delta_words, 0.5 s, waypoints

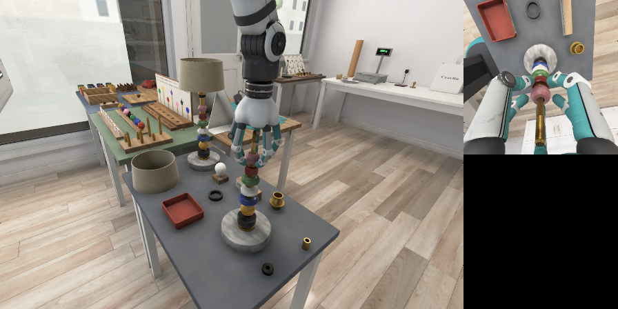R 62 260 478, 0 100 0, 87 0 -50, 46, tips 0 -32 147, 30 -10 147, 18 25 147, -18 25 147, -30 -10 147. Base. Camera 528, 2 48 88, 100 -4 0

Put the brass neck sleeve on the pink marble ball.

R up 28 open 2t500499500i501500500m501501500r499501500l499500500
